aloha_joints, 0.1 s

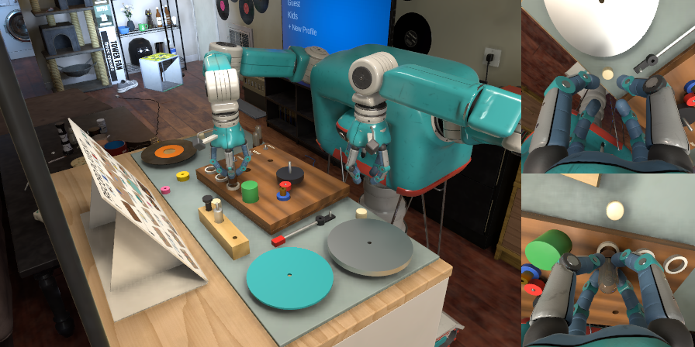R joints 108 29 -76 75 -77 93 6, 506 -23 89, 0 0 -100, -47 -88 0, 15, tips 0 -14 123, 15 0 123, 0 15 123, -15 0 122. L joints 100 80 -60 133 -62 95 84, 325 240 137, 0 -1 -100, 100 9 0, 31, tips 0 23 123, 22 0 123, 0 -22 123, -23 0 123. Torso joints 274. Base. Camera 883 797 584, -42 -76 -49, -86 52 -6
[1.745, 1.391, -1.047, 2.321, -1.077, 1.663, 1.463, 0.25, 0.000, 0.023, 0.123, 0.022, 0.000, 0.123, 0.000, -0.022, 0.123, -0.023, 0.000, 0.123, 1.877, 0.508, -1.323, 1.302, -1.345, 1.617, 0.113, 0.12, 0.000, -0.014, 0.123, 0.015, 0.000, 0.123, 0.000, 0.015, 0.123, -0.015, 0.000, 0.122, 0.274, 0.000, 0.000, 0.000]

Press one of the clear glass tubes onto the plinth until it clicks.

[1.745, 1.391, -1.047, 2.321, -1.077, 1.663, 1.463, 0.25, 0.000, 0.023, 0.123, 0.023, 0.000, 0.123, 0.000, -0.023, 0.124, -0.022, 0.000, 0.124, 1.875, 0.511, -1.323, 1.308, -1.350, 1.610, 0.115, 0.00, 0.000, -0.003, 0.117, -0.001, 0.000, 0.114, 0.000, -0.003, 0.114, 0.000, 0.000, 0.115, 0.274, 0.000, 0.000, 0.000]
